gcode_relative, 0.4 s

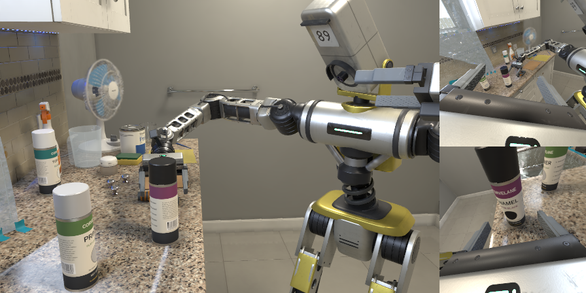R 465 -332 98, 59 70 -41, 76 -64 0, 100. L 400 148 389, 2 -100 -7, -91 1 -42, 110. Camera 1041 359 464, -73 -63 -27, -66 76 0

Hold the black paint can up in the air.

T1 G91 G1 X26.8 Y31.9 Z-13.1
